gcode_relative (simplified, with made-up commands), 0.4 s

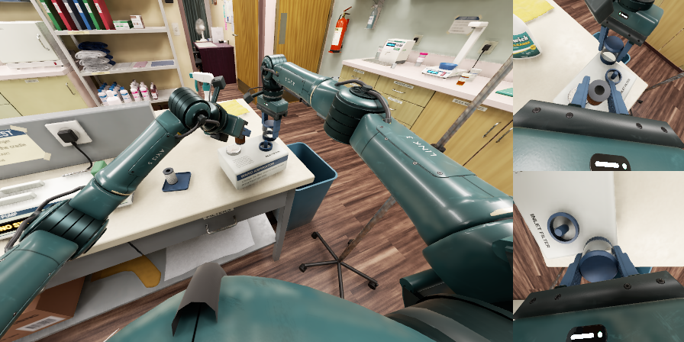R 651 -205 112, 0 1 -100, 93 36 0, 54. L 574 -87 171, 56 -55 -62, -71 -70 -2, 31. Base. Camera 108 -19 436, 71 -18 -68, -24 -97 0

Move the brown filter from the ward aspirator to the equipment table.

T1 G91 G1 X0.0 Y0.0 Z0.0 A0.0 B0.0 C0.0 S47.9
T2 G91 G1 X-0.5 Y8.4 Z-0.1 A0.0 B-0.1 C1.2 S25.2
